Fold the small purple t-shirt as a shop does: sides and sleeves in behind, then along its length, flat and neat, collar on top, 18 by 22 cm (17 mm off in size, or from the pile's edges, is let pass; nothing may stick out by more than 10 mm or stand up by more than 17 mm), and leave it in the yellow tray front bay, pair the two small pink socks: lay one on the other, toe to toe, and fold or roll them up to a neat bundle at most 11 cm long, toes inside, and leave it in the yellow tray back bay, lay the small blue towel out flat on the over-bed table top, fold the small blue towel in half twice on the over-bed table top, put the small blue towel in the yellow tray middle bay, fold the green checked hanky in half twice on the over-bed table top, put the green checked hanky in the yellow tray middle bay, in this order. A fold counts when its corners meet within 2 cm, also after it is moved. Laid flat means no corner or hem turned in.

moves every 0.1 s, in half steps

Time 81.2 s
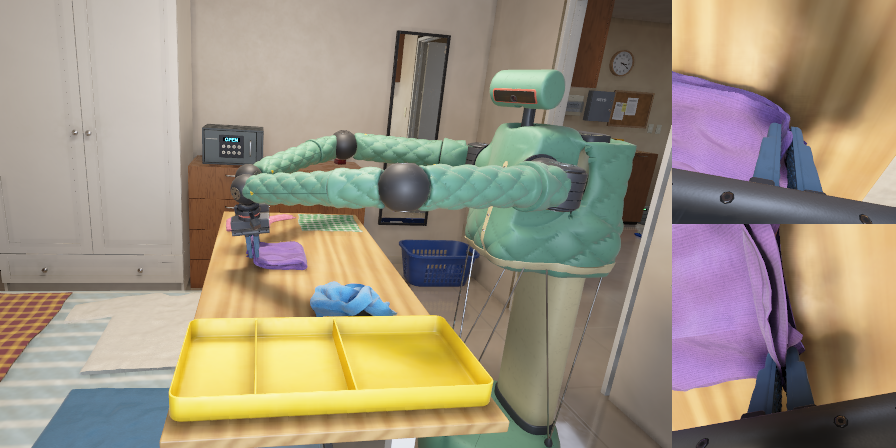C516 R437627618514599489402512484007e511550720 L442627585510599514402512484008e543549510

R506486501 L506486501500500502500
R510476501500500502500 L510476501
R516466502500500504500 L516466502500500502500e497494506
R523456503500500504500 L523456503499500504500e500482502
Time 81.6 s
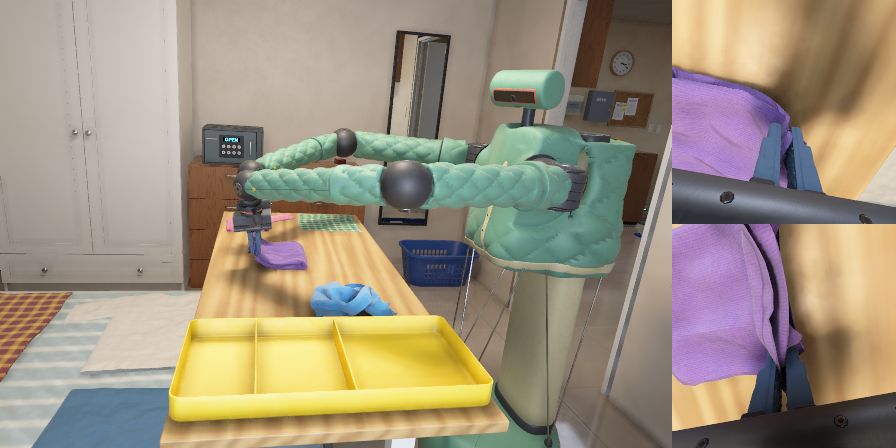C516 R439623618512599490402510484007e511547722 L444623585509599514402511484008e544546508

R529450506500500504500e503482506 L529448504499500504500e505480495
R533446506499500504500e503476510 L533446504499500504505e509482491
R535448506499500504500 L535448506499500504500e505484493
R537450505499500504500 L537452505500500504500e509486489
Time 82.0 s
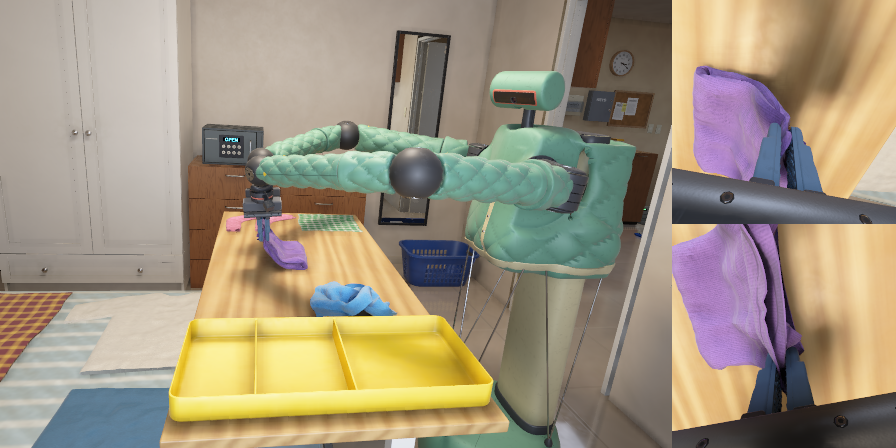C516 R445612619509599489402507484007e513540729 L450613586505599513402507484008e548538503

R539454505500500504500 L539454505500500504500
R541456507500500504500 L541456507499502504500
R545458506499500504497 L543456507499500504500
R545458508499500504500 L547458508500500504500
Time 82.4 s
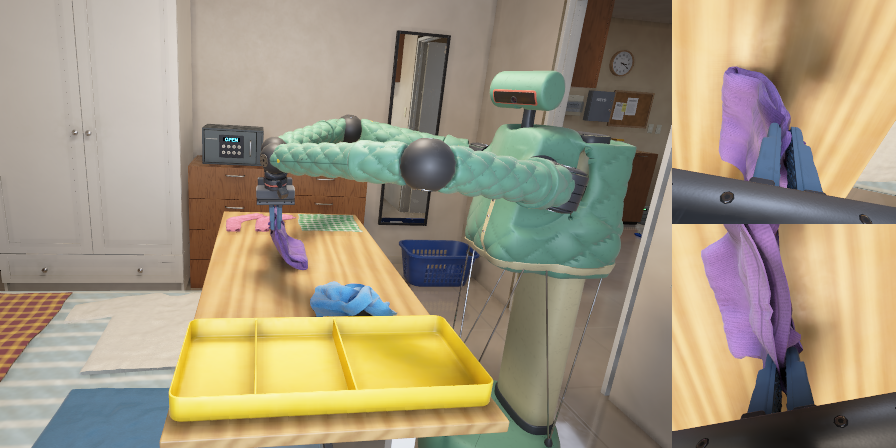C516 R454603620505599488401503484007e516535735 L459603587502599512401504484008e553533497

R547460508500500504500 L549462506500500504500e512486486
R549464508500500504505 L549464506499500504500e513484488
R549466508 L549466508e511488491
R549464508498500502500 L549464508500500502500e509492491
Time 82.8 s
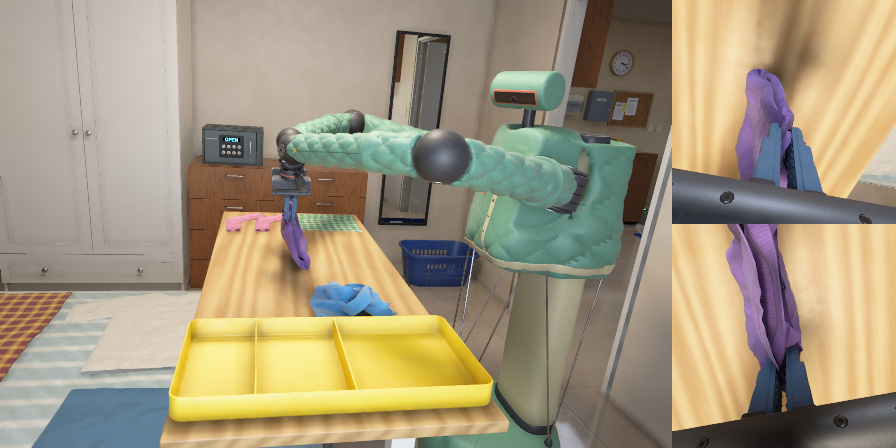C516 R464596622502599488401500484006e519530742 L469596589499599512401501484008e558527492

R547462506 L547460506e511488491
R544458500 L544458500
R542454495 L542454495
R539452487 L539452487
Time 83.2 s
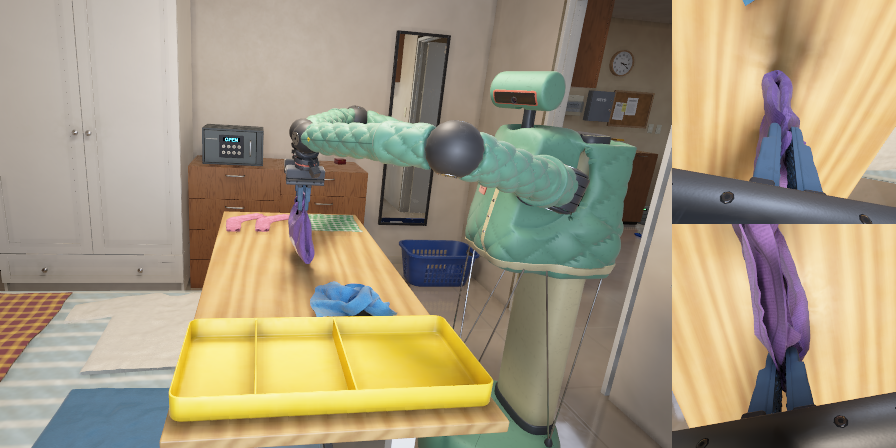C516 R474587622501599488401499484006e522525746 L478587589498599512401500484008e563523487

R535454477 L535454477
R530458466e492480467 L530458468e522490479
R525464459 L525464459e524492479
R522468453 L522468453e527496474
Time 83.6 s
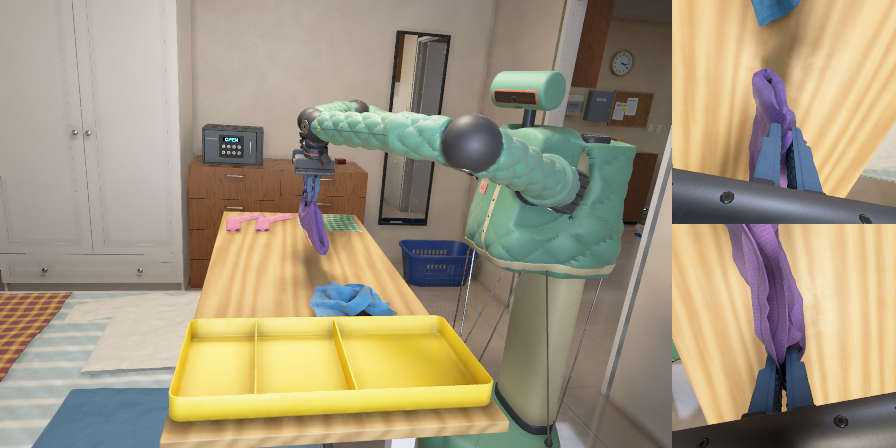C516 R480578615502599488401500484006e522520741 L485579582498599512401500484008e570519481

R522474451 L522474451
R522478449 L522480449
R524486447 L524484447
R526492446 L526490448
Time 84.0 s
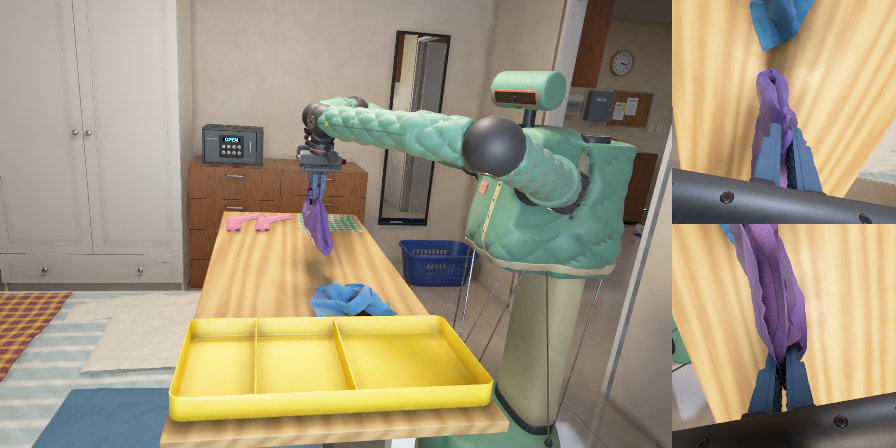C516 R484574604502599488401500484006e519517732 L489575571498599513401500484008e579520473

R528494448 L528496448e531510472
R528496450 L528496448
R528496450 L528496450
R528498452e489500445 L528498450
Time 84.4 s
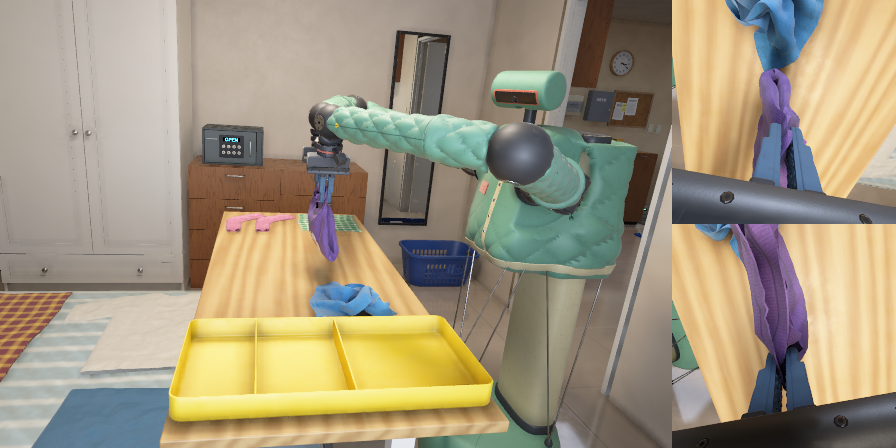C516 R490574592502599488401500484006e517516722 L495574559498599513401500484008e588521466

R530498450 L530498450
R530496450 L530496450e537512473
R528496452 L528496452e530508480
R527496458 L525496459
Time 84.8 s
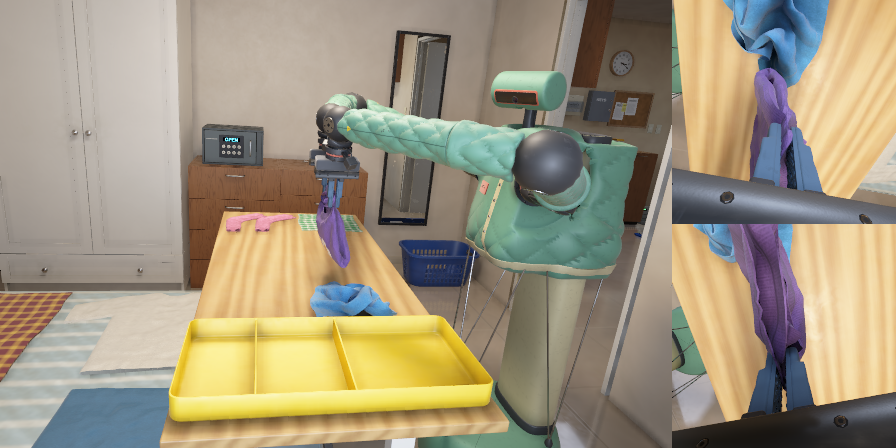C516 R496574580502599488401500484006e516513712 L501574548498599513401500484008e598524459

R520498469 L520496469
R514498482 L514496482
R507496491 L509496491498500500500
R504496498
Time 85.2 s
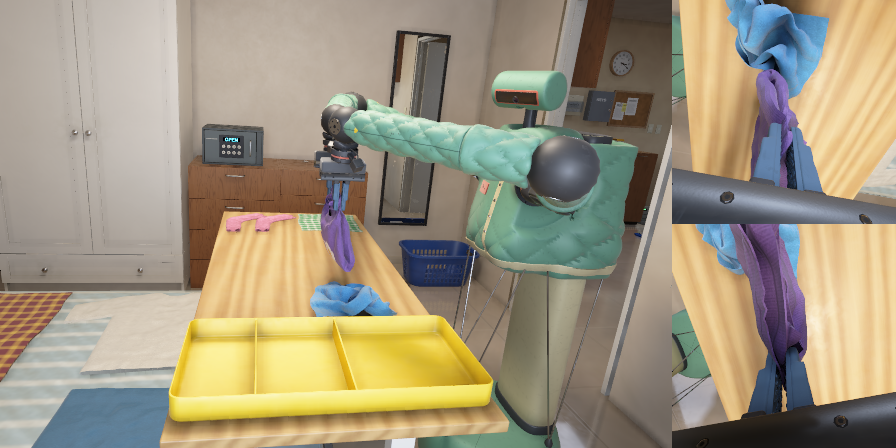C516 R499574575502599488401500484006e515513707 L504574542498599512401500484008e603525456

L502496502
hold
hold
hold
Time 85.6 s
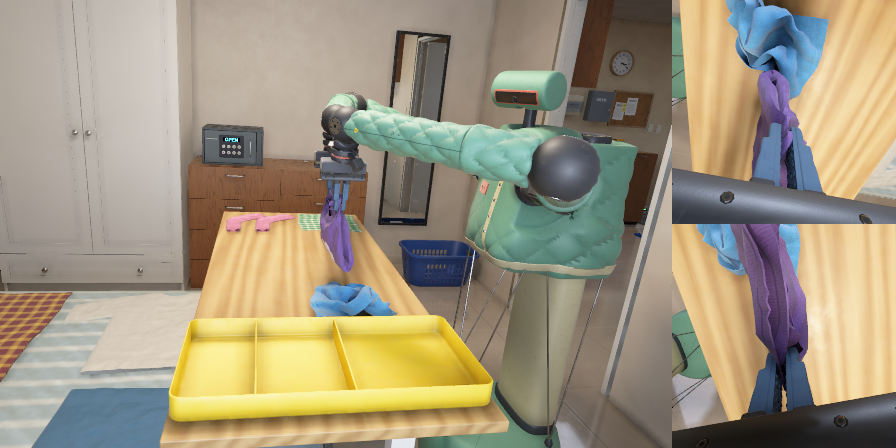C516 R499574575502599488401500484006e515513707 L504574542498599512401500484008e603525456

hold
R503496506
hold
hold
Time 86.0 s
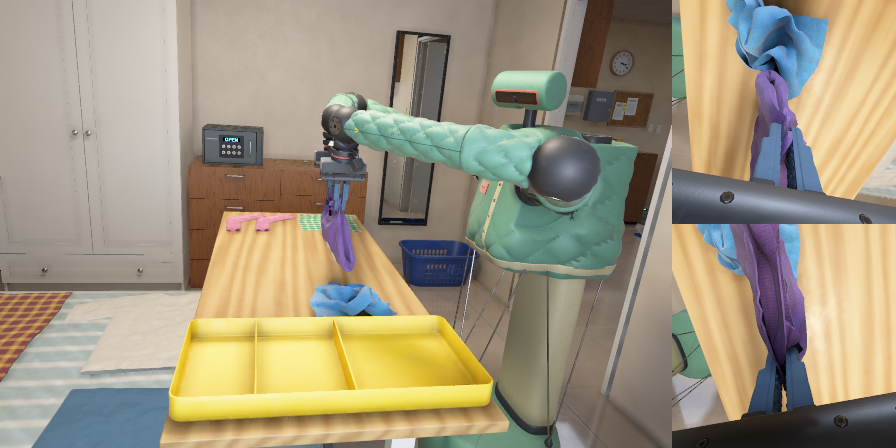C516 R499574575502599488401500484006e515513707 L504574542498599512401500484008e603525456

L502496504
hold
R500498502
hold
hold
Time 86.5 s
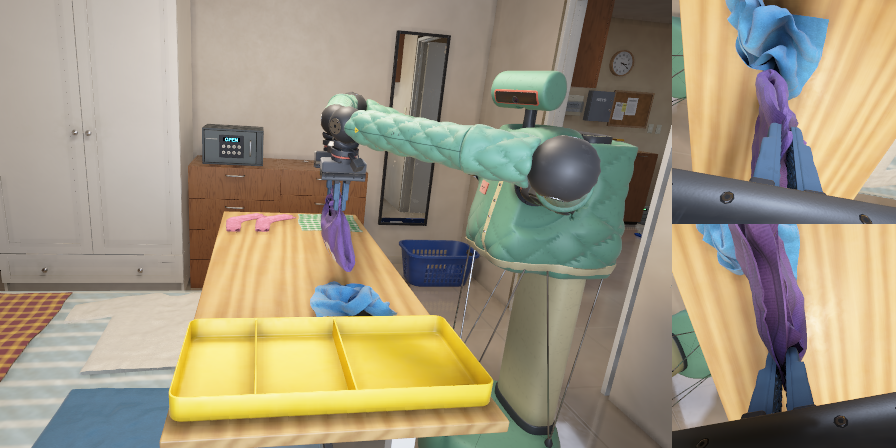C516 R499574575502599488401500484006e515513707 L504574542498599512401500484008e603525456

hold
hold
hold
hold
hold
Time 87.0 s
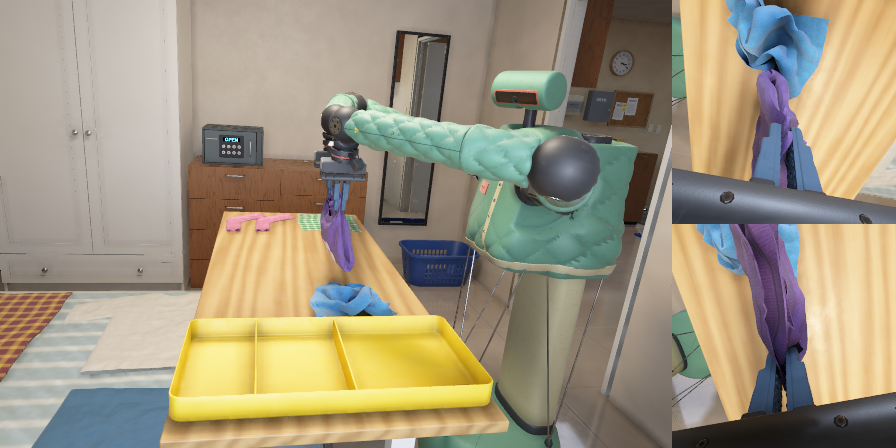C516 R499574575502599488401500484006e515513707 L504574542498599512401500484008e603525456

hold
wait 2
B500504500
B500510500
B500515500
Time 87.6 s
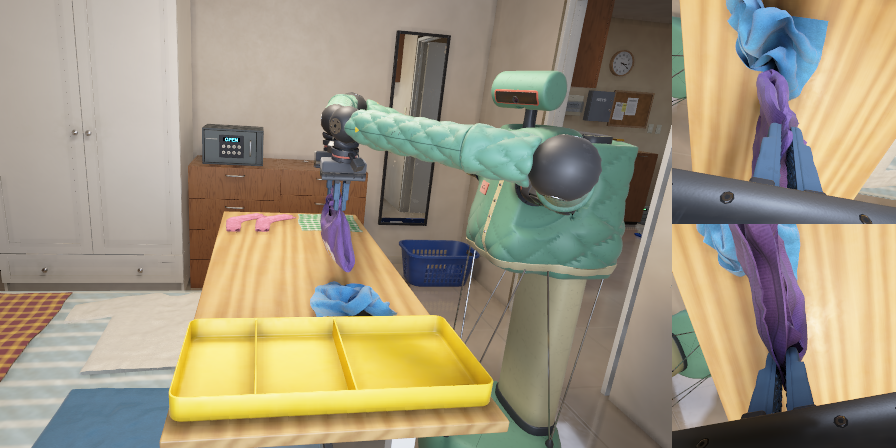C516 R499574574502599487401500484006e516513705 L504574541498599512401500484008e603525454

B500521500
L502498500 B500528500
B500533500
B500537500
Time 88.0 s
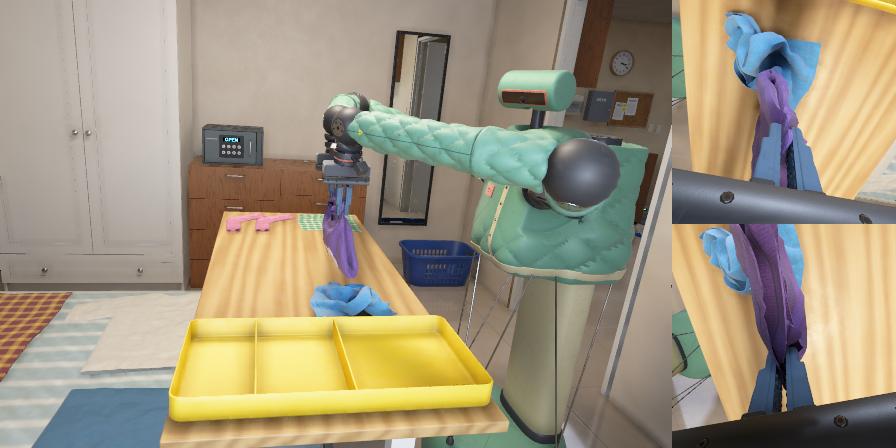C516 R501574562502599488401500484006e517513693 L506575529498599512401500484008e605525442

B500541500
B500545500
R502496504 B500549500
B500552500
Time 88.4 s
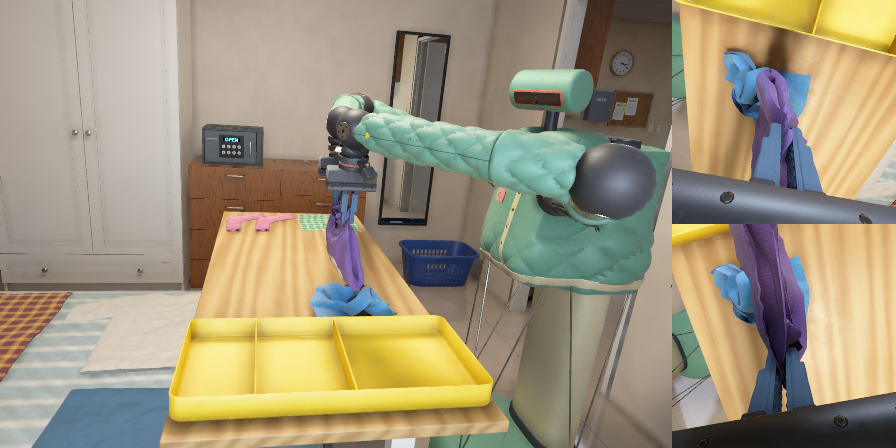C516 R504574543502599488401500484006e520513675 L509574510498599512401500484008e608525423

B500553500
B500555501
B500555500
B500554500
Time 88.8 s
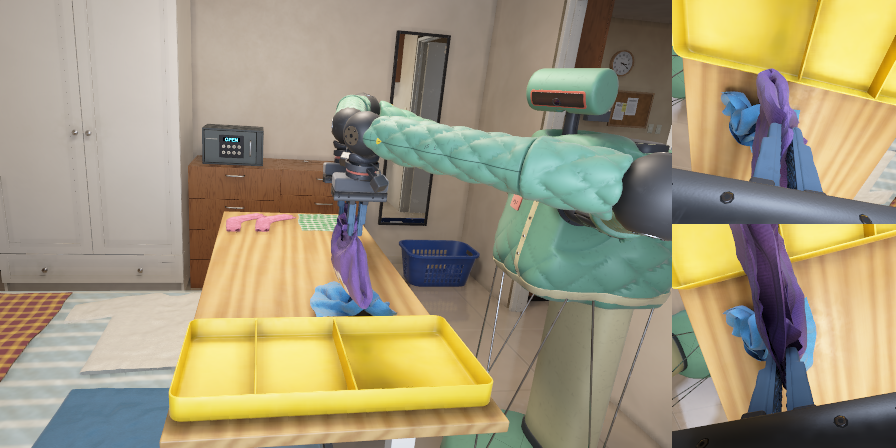C516 R508574520502599488401500484006e524513652 L512575487498599512401500484008e611525401

B500553500
B500552500
B500548500
B500545500
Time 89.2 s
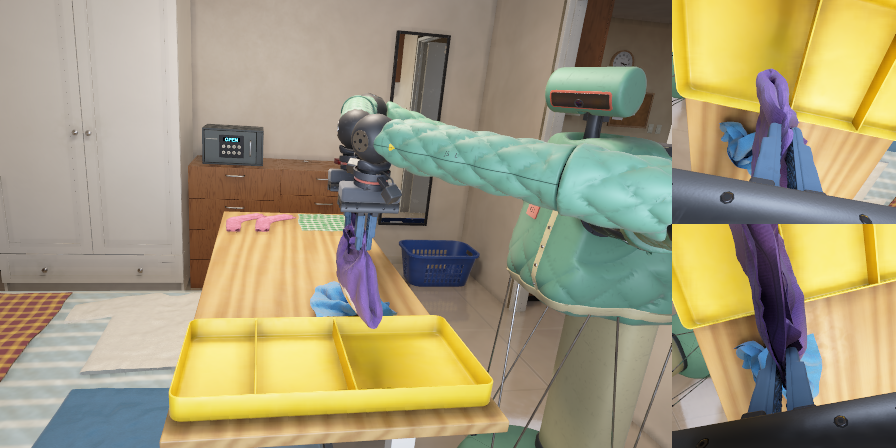C516 R511574498502599488401500484006e527513630 L516575465498599512401500484008e615525378

B500540500
B500537500
B500532500
B500526500
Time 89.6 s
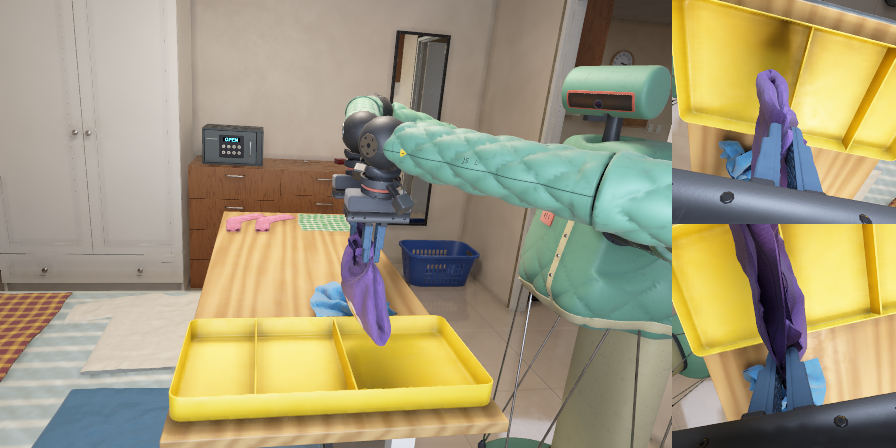C516 R513574482502599488401500484006e530513615 L518575449498599512401500484008e617525363

B500521500
B500514500
B500508500
hold
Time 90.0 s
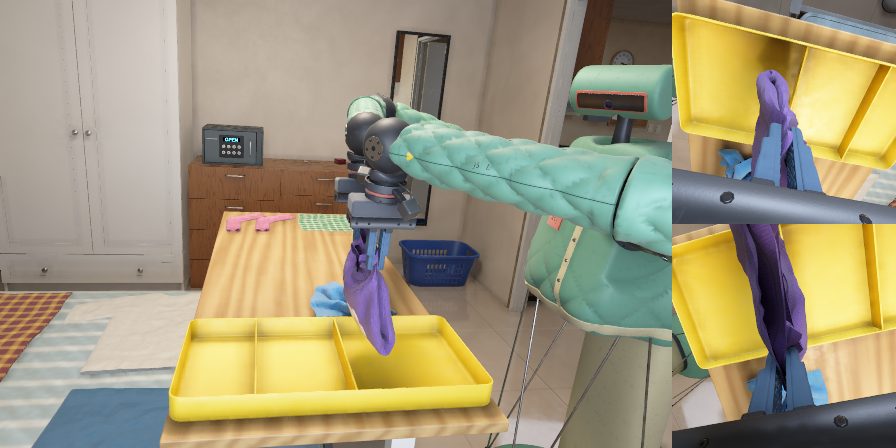C516 R514574475502599488401500484006e531513608 L519575442498599512401500484008e618525356

hold
hold
hold
hold
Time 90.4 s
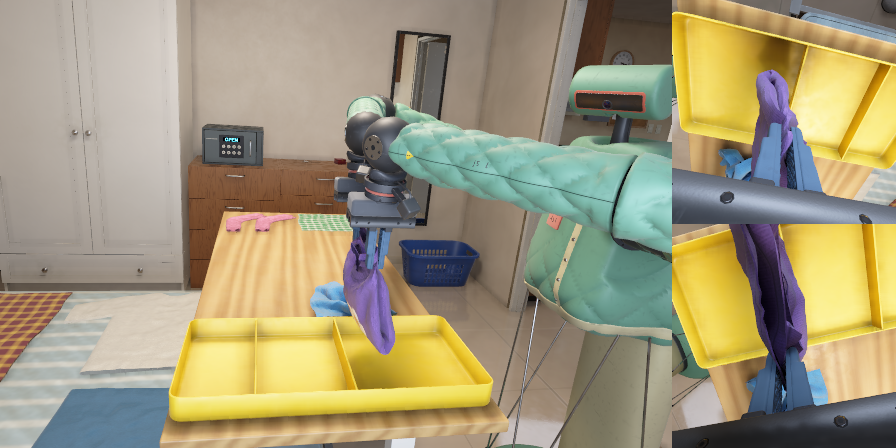C516 R514574476502599488401500484006e531513608 L519574443498599512401500484008e618525356

R494510499500500502500 L496512497500500502500
R486526498500500504500 L486526498499500504500
R480542499499500506500 L477540497499500508500
R478550499499500508500 L477548497499500508500
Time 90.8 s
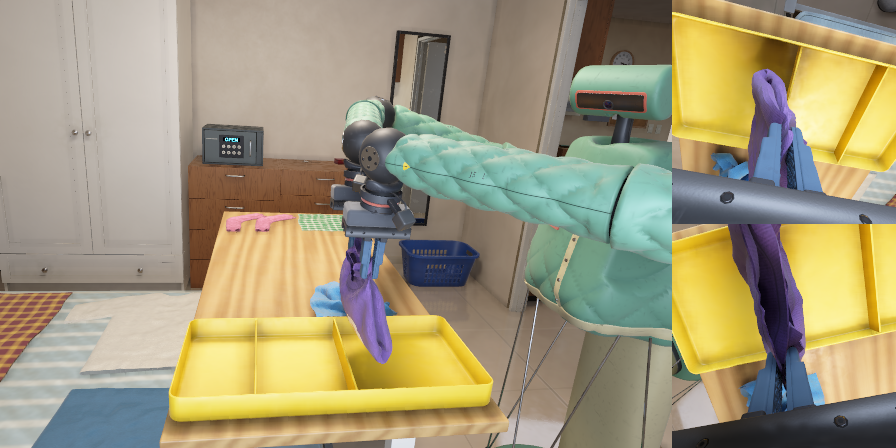C516 R511580474499599488401497484006e530516606 L516580441495599512401497484008e617528356

R484550498499500508500 L486550498499500508500e488522501
R494546497499500506500 L494546499499500506500e490518501
R504538501499500506500 L506538501499500506500
R515528506499500506500 L515528504499500506500
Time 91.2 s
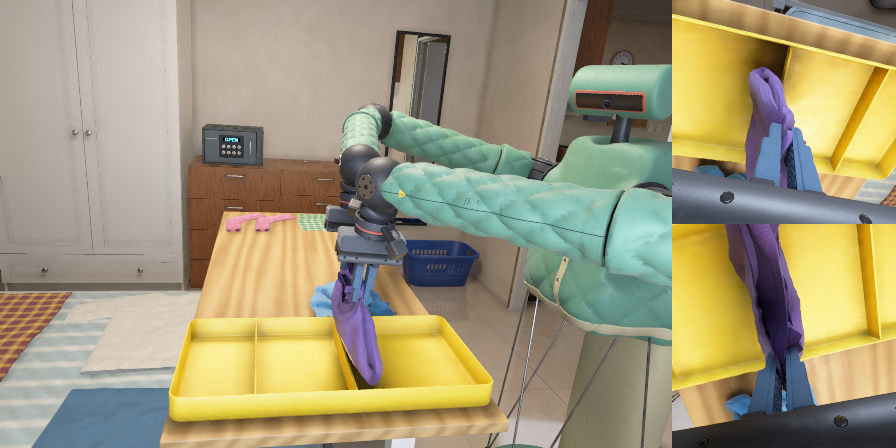C516 R509591474495599487402493484006e529520606 L514591441491599511402493484008e617531355

R527516507499500506500 L527516507499500506500
R539510509497500508500 L539508509499500508500
R550506510497500510500 L550506510498500512500
R558510511498500512500e504488498 L558510511498500514500e536512481
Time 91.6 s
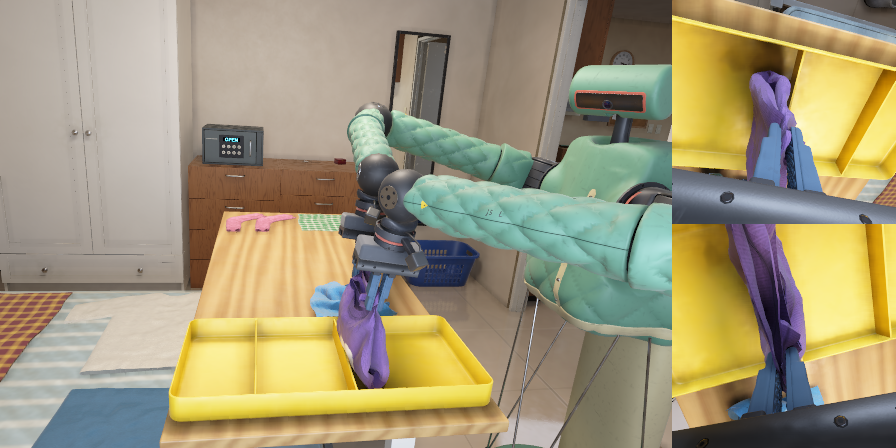C516 R517594475488598486402486484006e529519608 L522594442484598510402486484008e624534351

R564520512498500516500 L562520512498500514500e540514481
R568530514498500518500 L566530512498500516500
R564540512498500516500 L566540512496500517500
R562546512498500516500 L564546512496500517500
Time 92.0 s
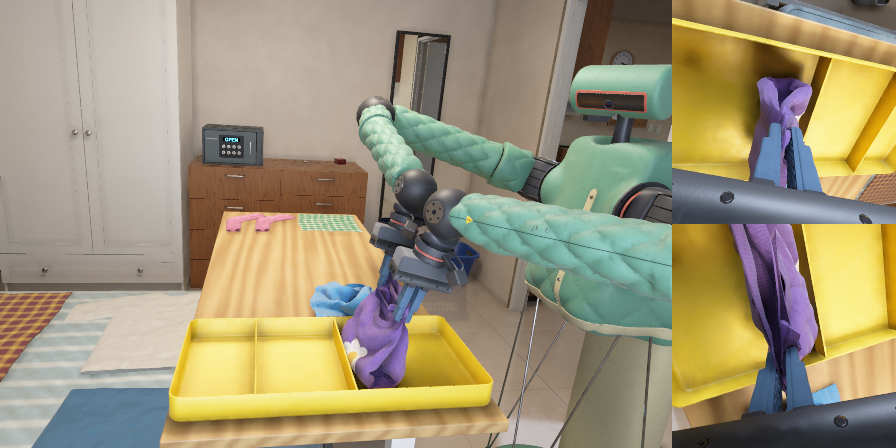C516 R531601477476596484405473485006e530515607 L536601444472596508405473485008e635538346

R560554513496500519500 L558552511496502517500
R556558511496500519500 L554558511498502518500
R550562510498500516500 L550562510498500518500e535532488
R545562508498500516500e491528457 L545562508496500519500
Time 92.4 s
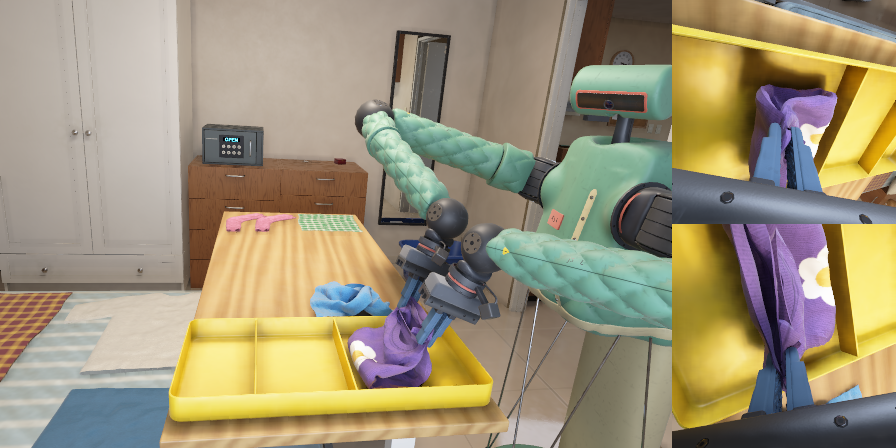C516 R542614479463591482409461485006e529519602 L547614446459591506409460486008e644546343

R537560507496500517500e491532457 L537560507496500517500
R529556508498500514500e489536463 L531556508498500514500
R523548507499500510500e490538469 L523548507499500510500
R517536504499500506500e493530477 L517538506
